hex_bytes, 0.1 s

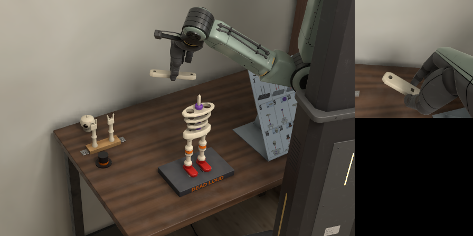R 20 934 1492, -17 99 -1, -1 1 100, 9, tips 20 38 148, 20 79 150, 8 54 76, -14 52 68. Base. Camera 1216, 2 60 80, 100 -3 0

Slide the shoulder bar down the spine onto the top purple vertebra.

7CF75B7998247F071CFFF800800800800800800800800800800800800800800800
